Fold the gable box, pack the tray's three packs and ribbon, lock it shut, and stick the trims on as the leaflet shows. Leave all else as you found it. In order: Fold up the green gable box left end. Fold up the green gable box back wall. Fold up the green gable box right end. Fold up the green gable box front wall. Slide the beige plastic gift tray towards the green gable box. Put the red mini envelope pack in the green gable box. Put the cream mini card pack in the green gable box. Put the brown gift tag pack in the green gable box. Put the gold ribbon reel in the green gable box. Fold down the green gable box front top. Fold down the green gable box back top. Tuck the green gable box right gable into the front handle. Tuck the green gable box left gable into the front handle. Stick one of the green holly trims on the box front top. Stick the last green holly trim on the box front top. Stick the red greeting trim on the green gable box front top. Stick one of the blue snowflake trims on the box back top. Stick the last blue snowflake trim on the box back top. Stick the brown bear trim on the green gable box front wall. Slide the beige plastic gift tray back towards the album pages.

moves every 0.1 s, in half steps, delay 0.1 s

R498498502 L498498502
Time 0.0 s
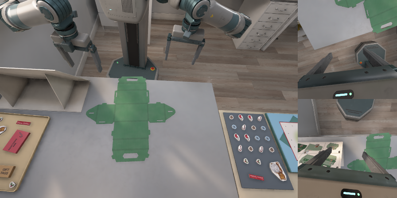C560 R432627365500600500598500480128e362590403 L546632385500600500402500520128e614601418

R500496502 L498494502
R500486502e502490498 L498486502e498490498
R499474504e502478498 L500474502e498478498
R497460504e500464500 L499460504e498466498
R497448504e502454500 L499448504e497458495
R498438502e502446498 L497438504e495450493
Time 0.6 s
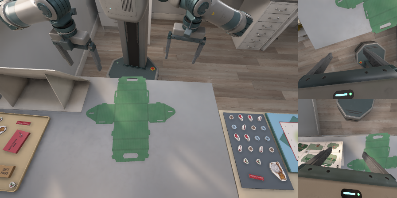C560 R432624365500600500598500480128e362587403 L546629385500600500402500520128e614598418

R500440502e502446498 L498440502e497448495
R500440502e502446498 L498440502e497448495
R500444502e502446500 L500444502e498448498
R498446502e502448500 L500446502e498450498
R497450504e500452500 L499448504e498452498
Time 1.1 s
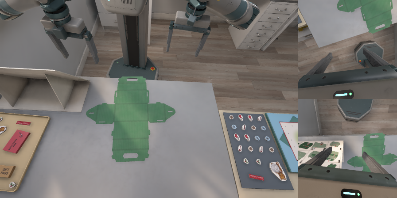C560 R432612365500600500598500480128e362576402 L546616385500600500402500520128e614587417

R497450504e500454500 L498450502e498454498
R499448504e502452500 L498446502e498450498
R500444502e502448498 L498444502e498448498
R500442502e502446498 L499442504e498448498
R498448502e502450500 L499448504e498452498
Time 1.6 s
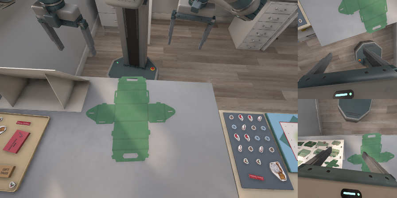C560 R432602365500600500598500480128e362565403 L546606385500600500402500520128e614576418

R498452502e502454500 L497452504e498456498
R498450502e502452500 L498448502e496452497
R497444504e502448500 L498444502e496448497
R499440504e502444498 L498438502e498444498
R499438504e502442498 L499438504e498442498
